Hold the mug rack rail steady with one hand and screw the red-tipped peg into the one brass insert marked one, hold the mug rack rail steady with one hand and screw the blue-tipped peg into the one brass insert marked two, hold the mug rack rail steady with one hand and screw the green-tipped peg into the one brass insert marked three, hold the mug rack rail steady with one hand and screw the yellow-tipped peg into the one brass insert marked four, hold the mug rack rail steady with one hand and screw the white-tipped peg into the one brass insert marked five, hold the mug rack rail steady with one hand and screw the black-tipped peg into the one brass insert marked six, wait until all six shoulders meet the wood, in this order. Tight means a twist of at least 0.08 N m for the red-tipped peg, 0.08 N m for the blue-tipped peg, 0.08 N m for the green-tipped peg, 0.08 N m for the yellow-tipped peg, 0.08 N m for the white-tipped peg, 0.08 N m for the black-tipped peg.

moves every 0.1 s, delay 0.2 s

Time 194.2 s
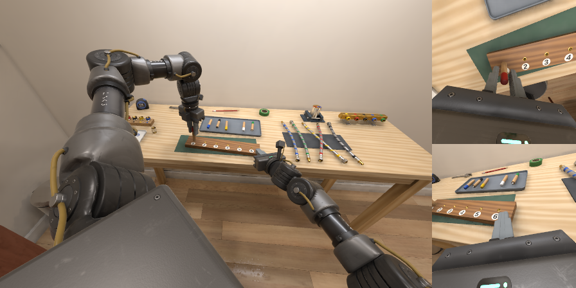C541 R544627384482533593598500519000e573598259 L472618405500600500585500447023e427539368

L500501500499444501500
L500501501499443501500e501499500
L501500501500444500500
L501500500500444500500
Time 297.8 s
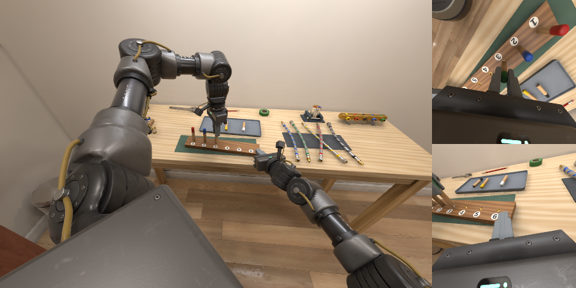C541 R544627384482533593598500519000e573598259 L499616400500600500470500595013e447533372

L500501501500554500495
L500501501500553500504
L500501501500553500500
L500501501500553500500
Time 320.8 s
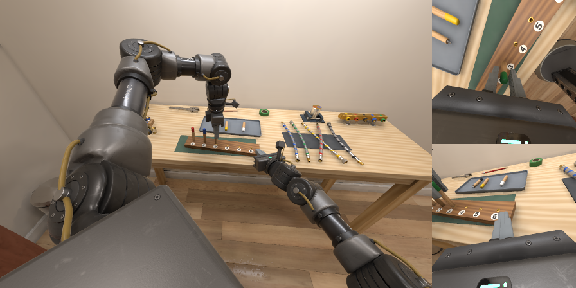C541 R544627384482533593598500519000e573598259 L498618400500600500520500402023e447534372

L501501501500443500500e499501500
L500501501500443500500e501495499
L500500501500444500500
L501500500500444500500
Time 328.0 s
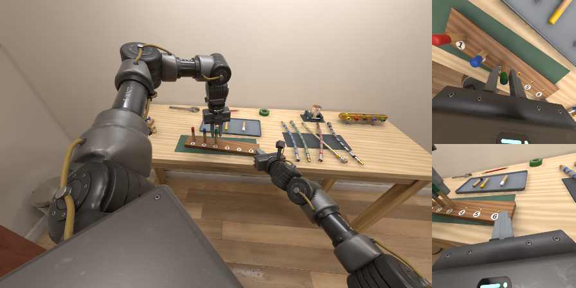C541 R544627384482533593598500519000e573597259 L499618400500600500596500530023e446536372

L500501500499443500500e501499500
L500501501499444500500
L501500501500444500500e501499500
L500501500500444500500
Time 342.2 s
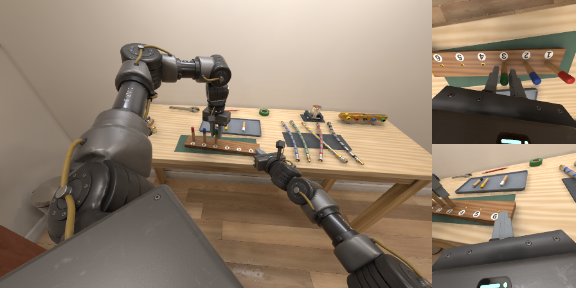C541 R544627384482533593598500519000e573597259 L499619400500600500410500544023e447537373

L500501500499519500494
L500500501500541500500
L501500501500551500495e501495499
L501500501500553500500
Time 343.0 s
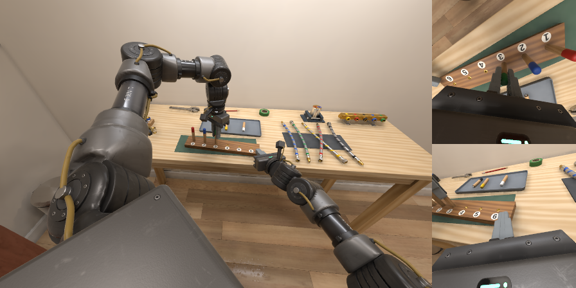C541 R544627384482533593598500519000e573598259 L499619400500600500441500581013e447535372

L501500501500552500500
L500500501500553500500e500492498
L500500501500553500500
L501500501500553500500e500500500
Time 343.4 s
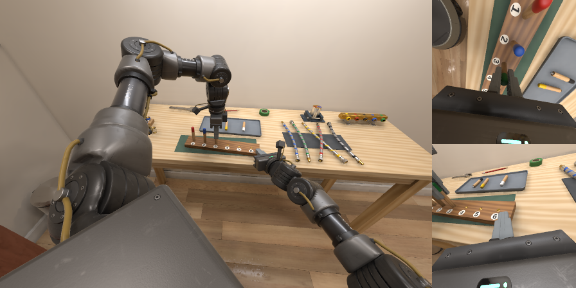C541 R544627384482533593598500519000e573597259 L499619400500600500514500599013e448533372

L501500501500552500500
L501500501500553500500
L501500500500552500500
L500500500500553500500e499501500
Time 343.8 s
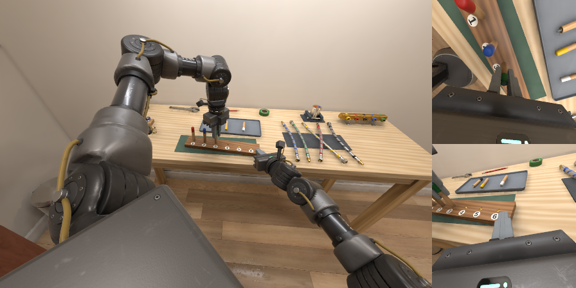C541 R544627384482533593598500519000e573597259 L499619400500600500580500560013e448532371

L500500500500553500500
L500500501500553500500
L501500501500552500500e500500500
L501500501500553500500
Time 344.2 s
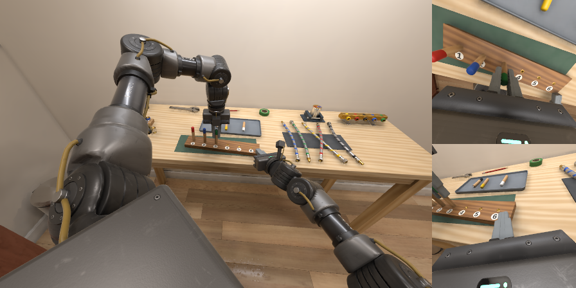C541 R544627384482533593598500519000e573597259 L499619399500600500599500487013e448531371

L500500501500553500500
L500500501500552500500e499503501
L500500500500552500500
L500500500500553500500
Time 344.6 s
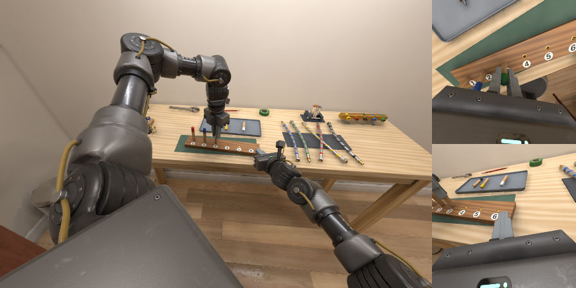C541 R544627384482533593598500519000e573597259 L499619400500600500561500421013e448531371

L500500500500553500500
L500500500500553500500e501500500
L501500501500553500504
L501500501500550500500
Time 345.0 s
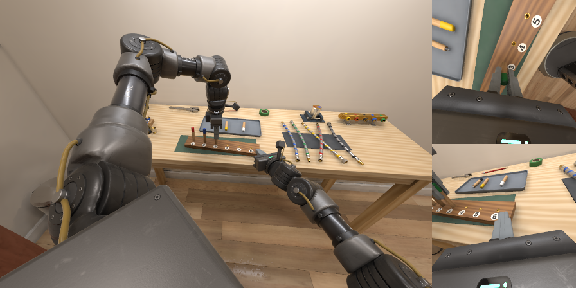C541 R544627384482533593598500519000e573597259 L499619400500600500499500400013e448531371

L501500500500532500500
hold
hold
hold
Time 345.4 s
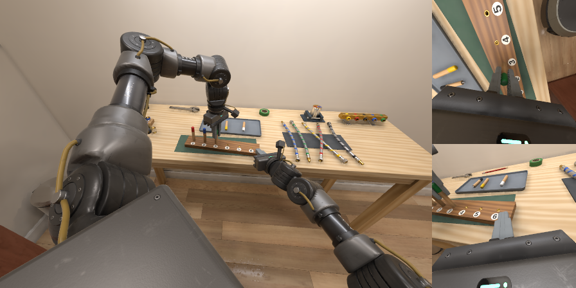C541 R544627384482533593598500519000e573597259 L499619400500600500431500428013e448530371

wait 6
L500500500500501501518
hold
L500500500500500500500
hold
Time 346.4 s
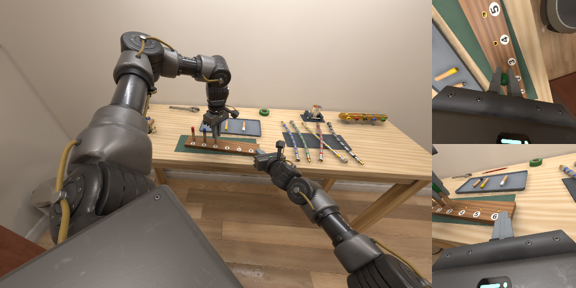C541 R544627384482533593598500519000e573597259 L499619399500600500429500429016e448530371

hold
hold
L501500501500488500500
L501500501500466500500
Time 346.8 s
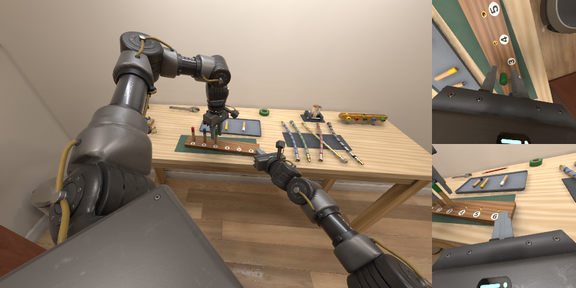C541 R544627384482533593598500519000e573597259 L499619399500600500430500429031e448530371

L500501501500449500500
L500501501500444500500e499504501
L501501501500444500500
L501501500500444500500
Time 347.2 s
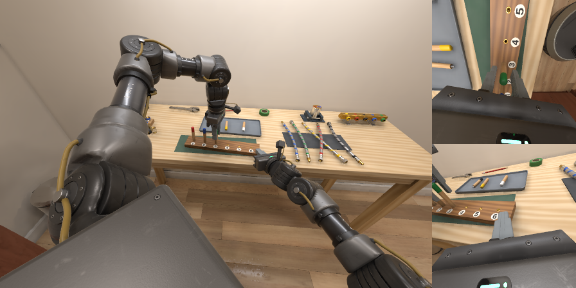C541 R544627384482533593598500519000e573597259 L499619399500600500476500403031e447532372

L500501500500443500500
L500501501500443500500
L500501501500444500500e500503501
L501501501500444500500
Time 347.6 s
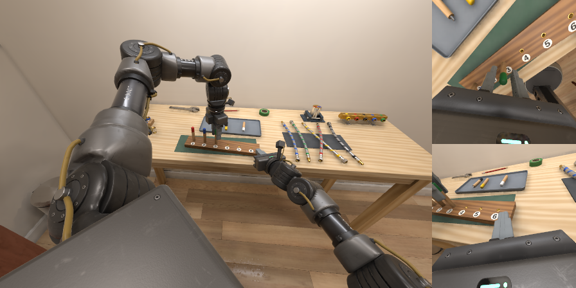C541 R544627384482533593598500519000e573597259 L499619399500600500546500411031e447534372

L501499503500456500500
L501496507500478500500
L504490514501494500500
L507485521503499500500
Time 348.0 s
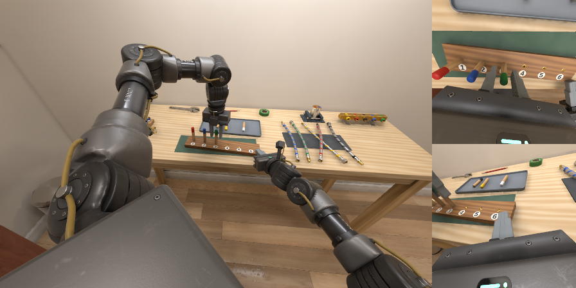C541 R544627384482533593598500519000e573598259 L499619400500600500595500468031e447536373

L509483527506498499500
L510485531511497499500
L512490534515496498500
L513497534517495498500
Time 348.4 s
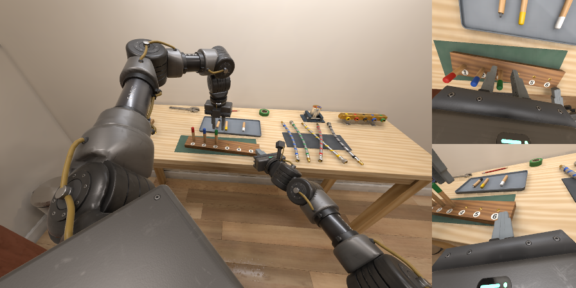C541 R544627384482533593598500519000e573598259 L502612409501600507597501476031e451534372

L515504533519495497500
L516510532519495496500e503505501
L514516529518496496500e503513503
L512521526517496496500e501520504
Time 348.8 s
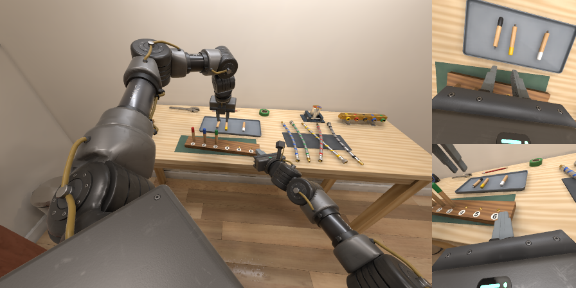C541 R544627384482533593598500519000e573598259 L507611422503596528598502482031e454534373

L509522520514496497500e502520504
L505518513510498498500
L503512507505499498500
L501506503502500499500
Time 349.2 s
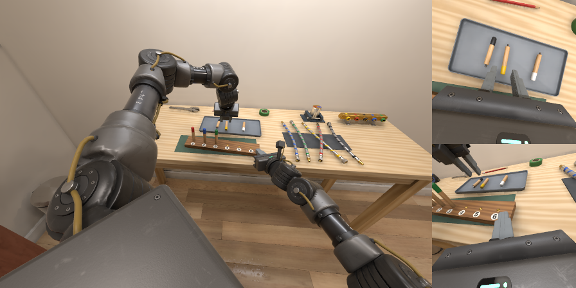C541 R544627384482533593598500519000e573597259 L512618432505587550599501489031e456540374

hold
L500501500500500500500
hold
hold
hold
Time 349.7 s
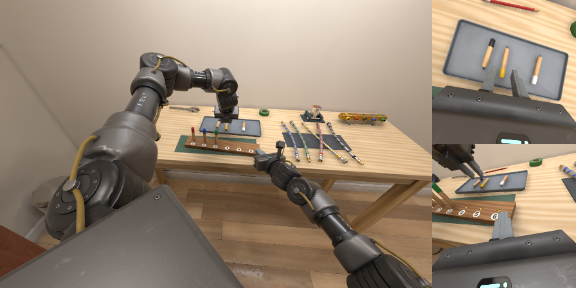C541 R544627384482533593598500519000e573598259 L512621434506584554599499490031e455542374

L501501501
hold
L501502501
hold
L501501501
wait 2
L500505503
L501511505
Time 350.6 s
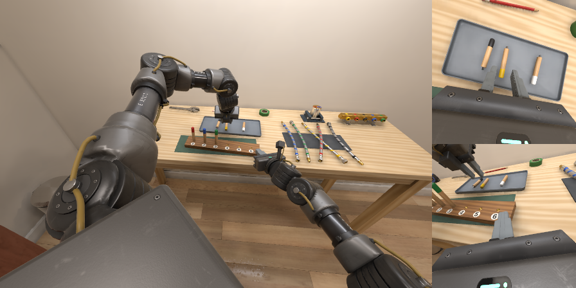C541 R544627384482533593598500519000e573598259 L513621434506584554599499490031e456542374

L501517507
L501520509
L501519508
L501514505
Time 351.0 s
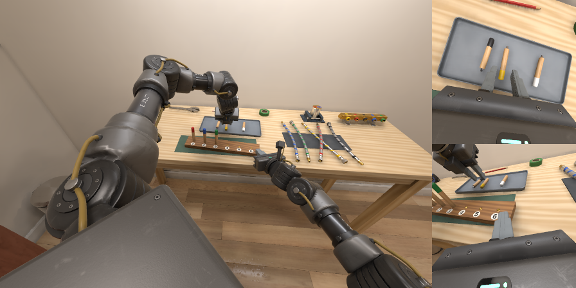C541 R544627384482533593598500519000e573598259 L513624435506584554599499490031e457545375

L501509502
L501505502
hold
L500502501
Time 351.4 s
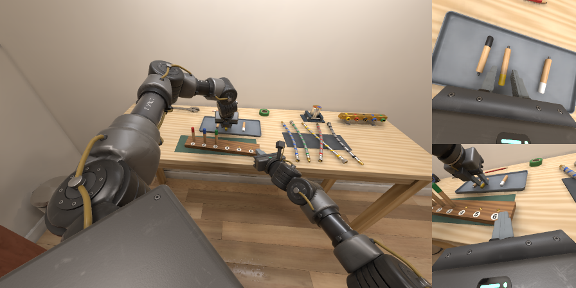C541 R544627384482533593598500519000e573598259 L513631438506584554599500490031e459548375

L500501500500500501493
hold
hold
hold
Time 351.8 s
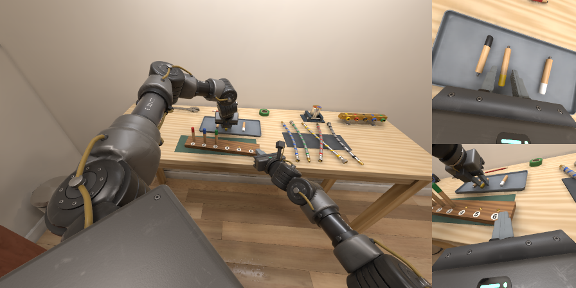C541 R544627384482533593598500519000e573598259 L513632438506584554599500490031e460548375

L500501501500500500493
hold
L500501501500500500493
hold
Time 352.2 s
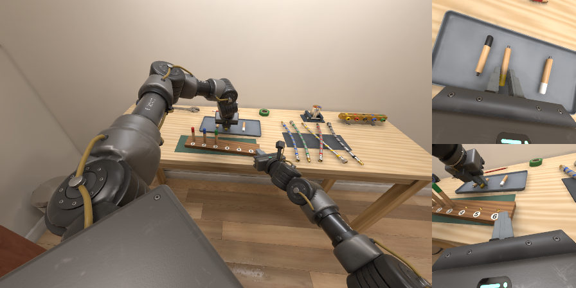C541 R544627384482533593598500519000e573598259 L513632438505584554599500490017e460548375

L501501501500500500495
hold
L501500500
L500494500
L500487501
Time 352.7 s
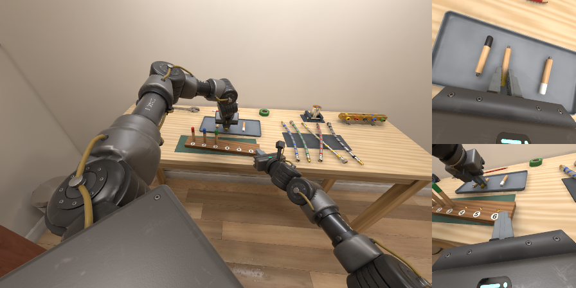C541 R544627384482533593598500519000e573598259 L513632438505584554599500490013e460548375

L500483501
L500484501
L501491501
L501497501
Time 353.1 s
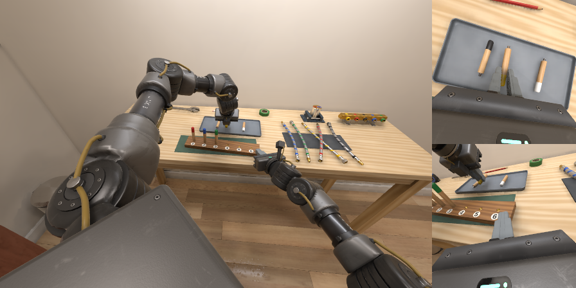C541 R544627384482533593598500519000e573598259 L513626438506584554599500490013e459546375

hold
hold
L500499500500498498500
L501497500500496496500
L501495499500492493500
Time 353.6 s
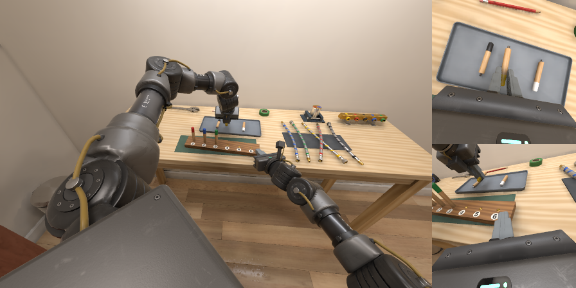C541 R544627384482533593598500519000e573598259 L513624438505584554599500490013e458545375

L501493498501489490500
L500492497501487488500
L500492496500486487500
L500493494500486487500
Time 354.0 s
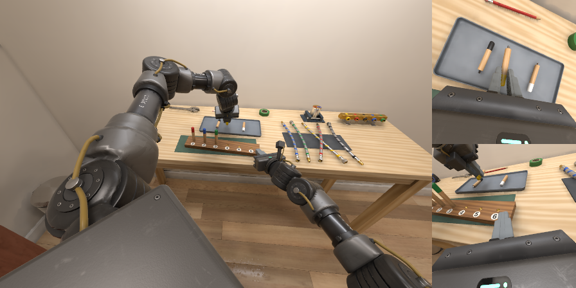C541 R544627384482533593598500519000e573598259 L513622437507583555600492498013e456545375

L501494493500486487500e490498499
L500495493500486487500
L500494493499487487500
L500495492499487487500
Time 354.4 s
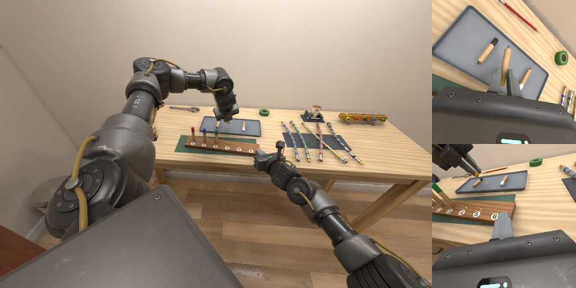C541 R544627384482533593598500519000e573597259 L513618435512581558593471521013e450545374

L500496492499486487500
L501497491499486487500
L501496491499487487500
L500497491499487486500
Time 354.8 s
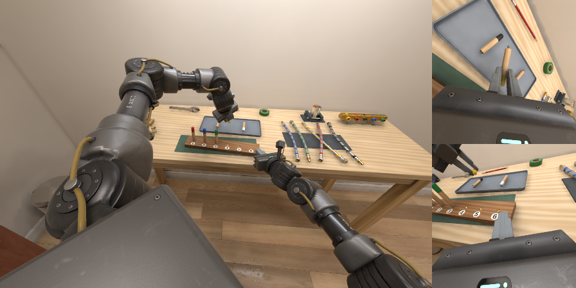C541 R544627384482533593598500519000e573597259 L513616431516579560580454539013e445545374

L500497492498487486500
L500497491498487486500
L501497491498488486500
L501498491498488486500
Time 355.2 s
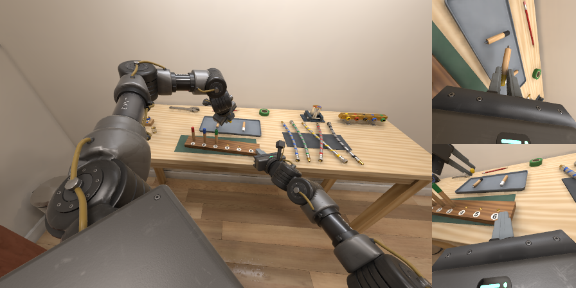C541 R544627384482533593598500519000e573597259 L513614427520576562560441554013e441547373

L500499491498488486500
L500498491498487486500
L500498491497487486500
L501498490497488486500
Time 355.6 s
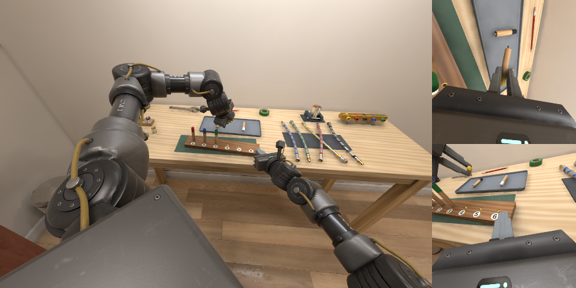C541 R544627384482533593598500519000e573597259 L513612423524573564535432565013e437548372

L501499490497488486500
L500499491497488485500
L500499491497489485500e492501499
L500499490496489485500e492499498
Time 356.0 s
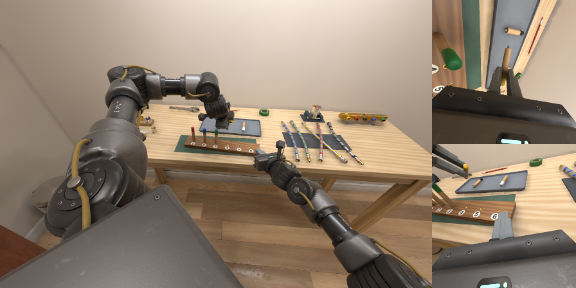C541 R544627384482533593598500519000e573597259 L513611418527571565507431572013e434549372

L500499490496489485500
L500500491496489486500
L500500491496489486500
L500500490496489485500
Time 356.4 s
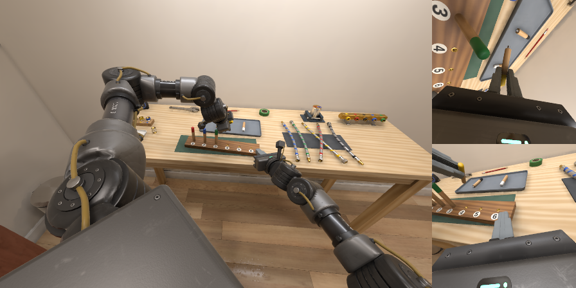C541 R544627384482533593598500519000e573597259 L513611414531568566480436574013e430550371

L500499490496489485500
L501500491496489485500
L501500491495489485500
L501501490495490485500
